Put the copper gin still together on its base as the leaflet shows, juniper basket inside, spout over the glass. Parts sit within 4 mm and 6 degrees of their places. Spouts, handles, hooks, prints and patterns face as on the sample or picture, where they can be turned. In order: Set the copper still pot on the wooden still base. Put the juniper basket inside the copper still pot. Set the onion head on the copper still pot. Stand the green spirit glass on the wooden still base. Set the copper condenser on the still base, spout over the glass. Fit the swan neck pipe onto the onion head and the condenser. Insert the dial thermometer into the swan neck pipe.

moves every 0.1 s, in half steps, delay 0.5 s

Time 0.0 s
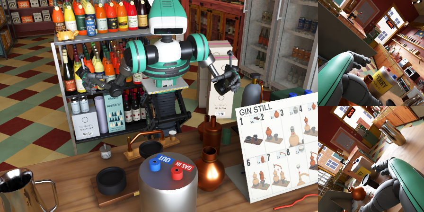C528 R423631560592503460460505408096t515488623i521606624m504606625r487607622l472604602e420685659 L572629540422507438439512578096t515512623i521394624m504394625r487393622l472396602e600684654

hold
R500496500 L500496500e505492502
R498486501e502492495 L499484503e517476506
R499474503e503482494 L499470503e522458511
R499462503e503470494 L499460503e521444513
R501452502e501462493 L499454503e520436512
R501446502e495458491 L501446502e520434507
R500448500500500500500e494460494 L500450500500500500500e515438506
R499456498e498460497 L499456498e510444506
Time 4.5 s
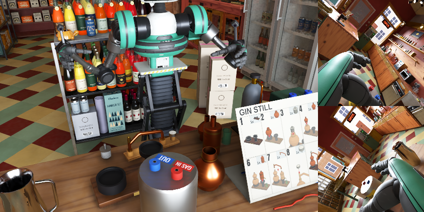C528 R414587522591503458458505410096t515488623i521606624m504606625r487607622l472604602e415643620 L562585498420507440441512580096t515512623i521394624m504394625r487393622l472396602e605626621

hold
hold
hold
hold
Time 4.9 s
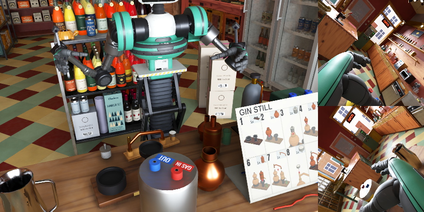C528 R412587515590503457457505410096t515488623i521606624m504606625r487607622l472604602e413643611 L560585489420508440441512580096t515512623i521394624m504394625r487393622l472396602e603626610

hold
L499498503
hold
hold
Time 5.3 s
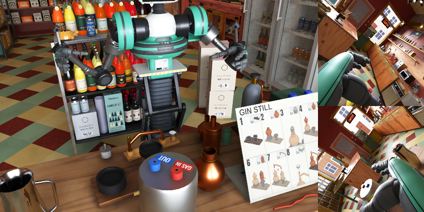C528 R412586516590503457457505410096t515488623i521606624m504606625r487607622l472604602e413643611 L561584491420507440441512580096t515512623i521394624m504394625r487393622l472396602e603626610

L507496505503498498500
L518490513509494495500
L531478526515488489500
L540466539522484486500
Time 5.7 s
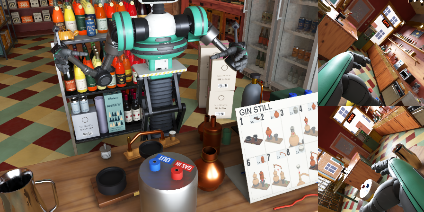C528 R412587516590503457457505410096t515488623i521606624m504606625r487607622l472604602e413643611 L560585490420507440441512580096t515512623i521394624m504394625r487393622l472396602e603626610

L544460546526484485500
L542460547526482485500
L542460546529482486500
L538464543530482488500
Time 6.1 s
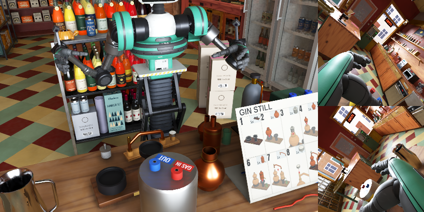C528 R412587515590503457457505410096t515488623i521606624m504606625r487607622l472604602e413643611 L563583492422512438439510579096t515512623i521394624m504394625r487393622l472396602e605625611

L536466540530482488500
L535468538531482490500
L535470538532482491500
L534474536532482491500
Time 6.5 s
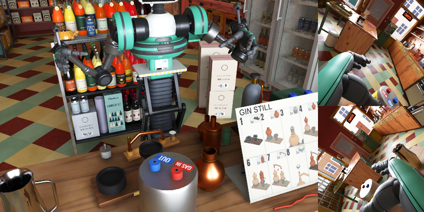C528 R412587516590503457457505410096t515488623i521606624m504606625r487607622l472604602e413643611 L573576502433532433430503571096t515512623i521394624m504394625r487393622l472396602e612616614

L534476532531482494500
L533478530532482496500
L532482528533482498500
L533484527533482498500e502442483
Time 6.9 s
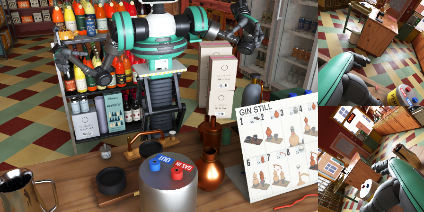C528 R412587516590503457457505410096t515488623i521606624m504606625r487607622l472604602e413643611 L581569511445551434421493560096t515512623i521394624m504394625r487393622l472396602e618604612

L534488524532482500500e505442493
L534490524532480500500e503442496
Re500500500 L534496520533482502500e502442503
L534494515531482506500e505424520
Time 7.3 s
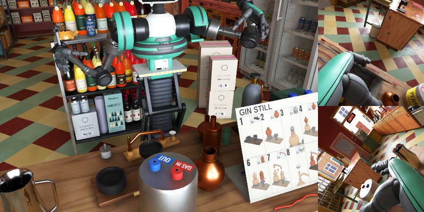C528 R412587516590503457457505410096t515488623i521606624m504606625r487607622l472604602e413643611 L588565519456568441413483546096t515512623i521394624m504394625r487393622l472396602e619593607

L537510513532480507500e505430529
L539506513531480506500e498430522
L541514507530482508500e495436519
L540524503529482511500e491448509
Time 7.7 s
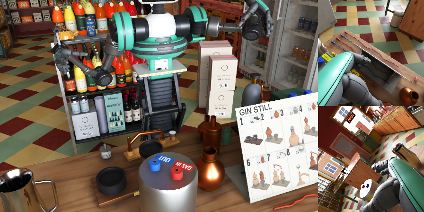C528 R412586516590503457457505410096t515488623i521606624m504606625r487607622l472604602e413644611 L596563524463580454408473528096t515512623i521394624m504394625r487393622l472396602e619582604

L544534496529480511500e489464497
L545544486529480511500e486472483
L545560475526482513500e485478477
L544574464523484512500e481486467
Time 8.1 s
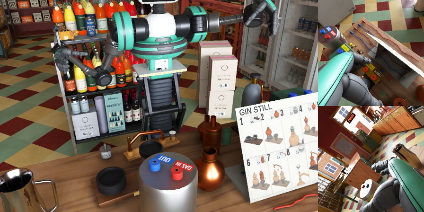C528 R412586516590503457457505410096t515488623i521606624m504606625r487607622l472604602e413643611 L603565528463587468407464508096t515512623i521394624m504394625r487393622l472396602e620566609

L540582457518488511500e481500458
L534586451513490507500
L531590448509494504500
L526588444505496504500
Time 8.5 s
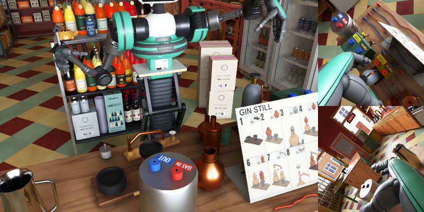C528 R412587516590503457457505410096t515488623i521606624m504606625r487607622l472604602e413643611 L614575526457588483413454484096t515512623i521394624m504394625r487393622l472396602e617556607

L522584444
L516578447500498500500
L512560459
L506540474
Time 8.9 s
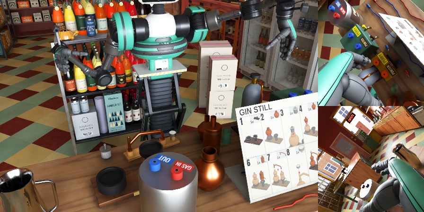C528 R412587516590503457457505410096t515488623i521606624m504606625r487607622l472604602e413644611 L621591517452587489417451473096t515512623i521394624m504394625r487393622l472396602e614557600

L502520487
hold
hold
hold
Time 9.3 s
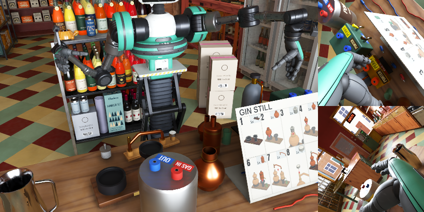C528 R412587516590503457457505410096t515488623i521606624m504606625r487607622l472604602e413644611 L625609506450586490419450470096t515512623i521394624m504394625r487393622l472396602e608563587

R511508491501500502500t500502501i500498501m500497500r500497500l500498501
R524518482502498503500t500508501i500492501m500492500r500492500l500494503
R543532467503498505500t500504501i500497501m500499500r500495500l500496502
R560542455502496508500t500521503i500489502m500493500r500494500l500495502
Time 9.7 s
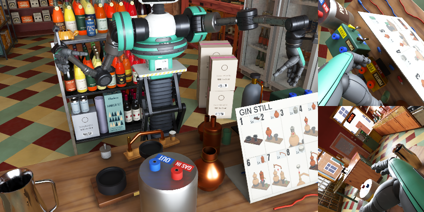C528 R412587516590503457457505410096t515488623i521606624m504606625r487607622l472604602e413644611 L626612504451586490419450470096t515512623i521394624m504394625r487393622l472396602e605566583

R571548451503496510500t500504500i500496500m500496500r500497500l500501500
R576552448504496511500m500495500r500497500l500498501
R579552449505496513500t500504500i500499500m500498500
R581550452505496513500t501526499i500488501m500492500
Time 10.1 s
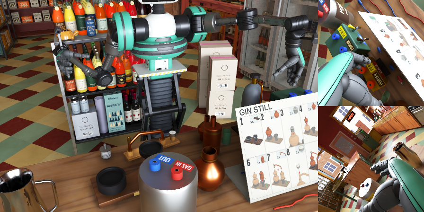C528 R417591512591505458458505409092t515494624i521600626m504601625r488600622l472600605e414644611 L626612504451586489419450470096t515512623i521394624m504394625r487393622l472396602e605566584

R582550454505496513500t500497500i500501500m500499500
R583550456503494514500t500489499
R584550458504494516500
R587550458504494516500i500502499
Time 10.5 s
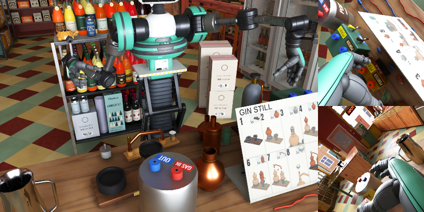C528 R431600502591512461461504408081t515500625i521595626m504597625r488597622l472598605e417645610 L626612504451586489419450470096t515512623i521394624m504394625r487393622l472396602e605566584

R588548460505494518500
R589548462505494518500
R590546464505496518500
R591546465505496518500
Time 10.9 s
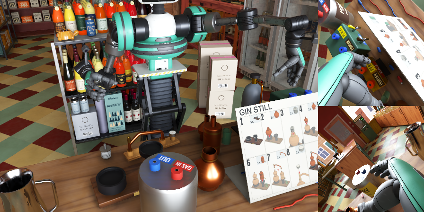C528 R451613492591524466465503407081t515500625i521595626m504595625r488597622l472597606e418647604 L626612504451586489419450470096t515512623i521394624m504394625r487393622l472396602e605566584

R591546465505494518500
R592546467504494516500
R592546467504494516500
R592546467503494517500
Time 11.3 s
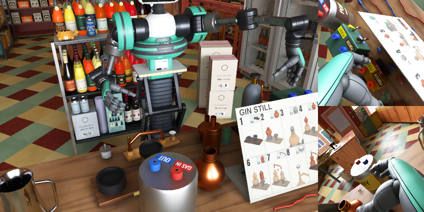C528 R468623485589534471468502405082t515498625i521595625m504596625r488597622l472597606e420648597 L626612504451586489419450470096t515512623i521394624m504394625r487393622l472396602e605566584

R593544469503494517500e539494451
R593544469504494516500e531488448
R593546469503496514500e528484443
R593546469503496514500e528480443
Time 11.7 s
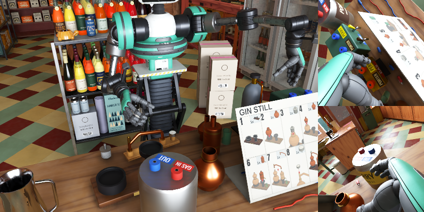C528 R490635477585547477473502404083t515498625i521596625m504596625r488597622l472597606e430649585 L626612504451586489419450470096t515512623i521394624m504394625r487393622l472396602e605566584

R590546468501496513500e529476438
R589544466502496512500e533470436
R587546467501496511500e532464434
R581542468500498509500e530458435
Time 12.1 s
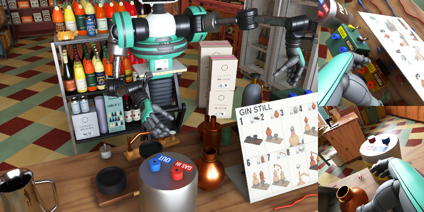C528 R510645470580557482477501403083t515498625i521596625m504596625r488597622l472597606e438647573 L626612504451586489419450470096t515512623i521394624m504394625r487393622l472396602e605566584

R558532477502500508500e524462448
R535520485501500506500e517472465
R514510492e508486482
hold
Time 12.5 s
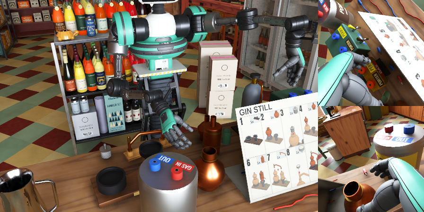C528 R529655463575565485481500402083t515498625i521596625m504596625r488597622l472597606e445640560 L626612504451586489419450470096t515512623i521394624m504394625r487393622l472396602e605566584

hold
R500498500
R502500499
R504506495
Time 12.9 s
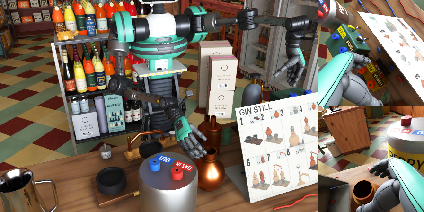C528 R538660460572568486481499402083t515498625i521596625m504596625r488597622l472597606e448635552 L626612504451586489419450470096t515512623i521394624m504394625r487393622l472396602e605566584

R507516492t500501500i500497500m500497500r500497500l501488503
R516528491t500503500i500495500m500495500r500495500l501486503
R523534492502500499500i500495500m500495500r500495500l500488502
R523530496t500503500i500495500m500495500r500495500l500493501
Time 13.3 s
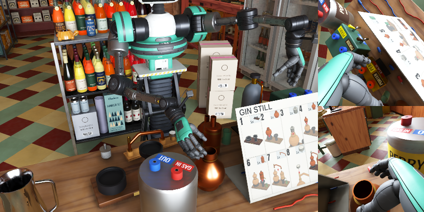C528 R538661460572568486481500402083t515498625i521596625m504596625r488597622l472597606e448634552 L626612504451586489419450470096t515512623i521394624m504394625r487393622l472396602e605566584

R517522497t500503500i500495500m500495500r500495500l500494500
Ri500495500m500495500r500495500l500495500
R502502499t500503500i500495500m500495500r500495500l500495500
Ri500495500m500495500r500495500l500495500
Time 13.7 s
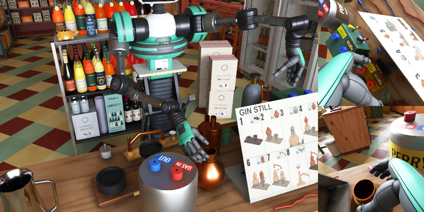C528 R541665458572568486481500402077t515500625i521592625m504592625r488593622l473585609e451634551 L626612504451586489419450470096t515512623i521394624m504394625r487393622l472396602e605566584

Rt500503500i500495500m500495500r500495500l500495500
Rt500503500i500495500m500495500r500495500l500495500
Rt500503500i500495500m500499500r500495500l500495500
Rt500503500i500495500r500495500l500495500
